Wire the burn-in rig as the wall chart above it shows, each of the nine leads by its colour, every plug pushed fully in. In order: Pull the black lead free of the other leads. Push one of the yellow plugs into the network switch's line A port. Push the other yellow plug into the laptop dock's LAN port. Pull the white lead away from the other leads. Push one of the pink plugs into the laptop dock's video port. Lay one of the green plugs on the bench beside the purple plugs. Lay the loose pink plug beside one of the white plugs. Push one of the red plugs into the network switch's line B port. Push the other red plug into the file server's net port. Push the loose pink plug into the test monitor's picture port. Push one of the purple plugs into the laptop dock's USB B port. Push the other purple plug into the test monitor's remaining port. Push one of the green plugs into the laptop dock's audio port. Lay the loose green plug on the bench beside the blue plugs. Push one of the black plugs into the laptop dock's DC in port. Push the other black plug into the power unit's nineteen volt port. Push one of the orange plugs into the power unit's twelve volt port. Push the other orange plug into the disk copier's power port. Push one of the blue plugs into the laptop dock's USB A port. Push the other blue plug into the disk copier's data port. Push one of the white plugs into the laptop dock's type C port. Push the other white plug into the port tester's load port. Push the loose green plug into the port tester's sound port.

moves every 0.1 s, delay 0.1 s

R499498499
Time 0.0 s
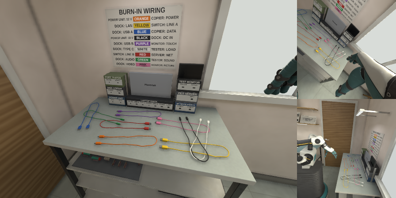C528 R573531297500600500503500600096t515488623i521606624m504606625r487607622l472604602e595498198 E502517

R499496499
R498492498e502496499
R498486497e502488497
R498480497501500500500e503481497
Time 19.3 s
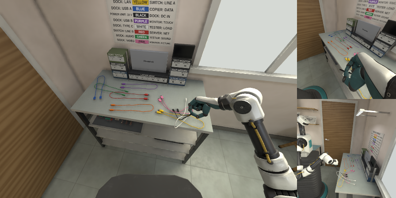C547 R553617331456587479457500590000t517539607i519551609m507545563r490543556l478542551e601614249 E501546

R502474510499502502500
R503471511499503502500
R503469512499503503500
R503469513499503503500
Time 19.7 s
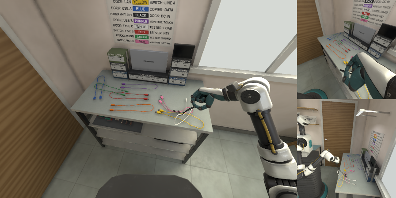C547 R555607335452585480461500592000t517539607i519551609m507545563r490543556l478542551e603610256 E501546

R503470514499504503500
R503470514499504503500
R503471514499504503500
R504471514499504502500
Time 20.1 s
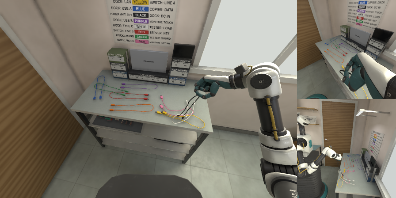C547 R556594341447583481466500594000t517539607i519551609m507545563r490543556l478542551e602606265 E501546

R504471515499504502500
R504472515499504503500
R503476514499503503500
R502480511500503502500
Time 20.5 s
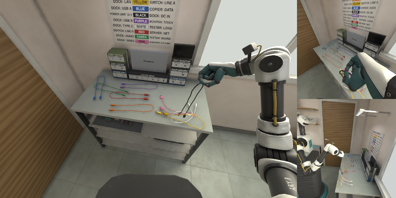C547 R559583348443580483471500596000t517539607i519551609m507545563r490543556l478542551e599601274 E501546

R501484507
R500488504500502501500
R500493502
hold
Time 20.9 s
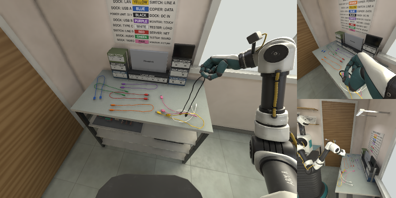C547 R559578351440579484474500597000t517539607i519551609m507545563r490543556l478542551e597598280 E501546

hold
hold
hold
hold
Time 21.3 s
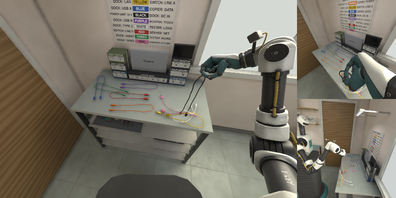C547 R560577351440579484474500597000t517539607i519551609m507545563r490543556l478542551e597598280 E501546

R498498498
hold
hold
hold
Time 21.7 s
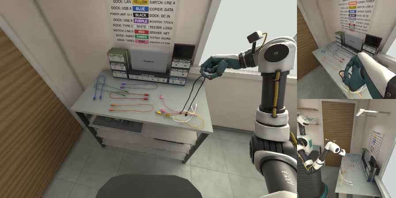C547 R559577351440579484474500597000t517539607i519551609m507545563r490543556l478542551e597598280 E501546

hold
hold
hold
hold
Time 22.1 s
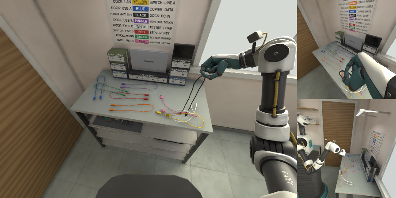C547 R559577351440579484474500597000t517539607i519551609m507545563r490543556l478542551e597598280 E501546

hold
hold
hold
R500497503
